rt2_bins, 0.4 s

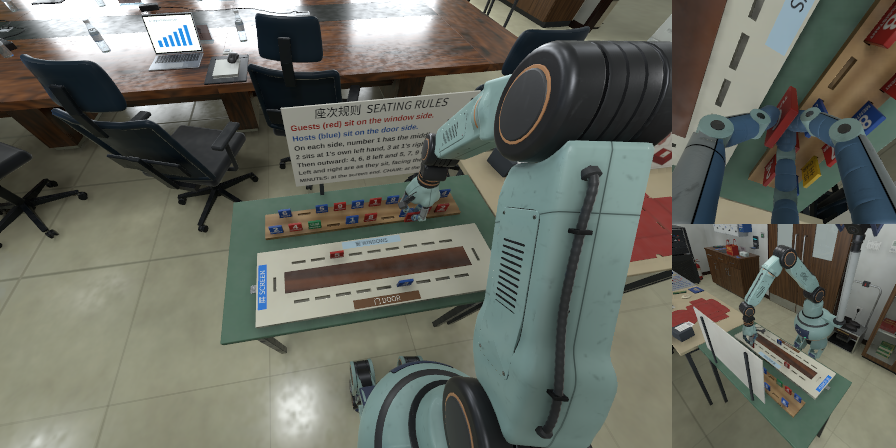R 479 -74 87, -1 0 -100, 100 9 -1, 3, tips 0 -12 146, 5 6 144, -6 6 144. Base. Camera 43 205 719, 55 -4 -83, -7 -100 0

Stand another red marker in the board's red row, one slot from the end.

0 89 89 113 128 128 128 241 128 127 128 130 127 129 126 128 129 128 128 128
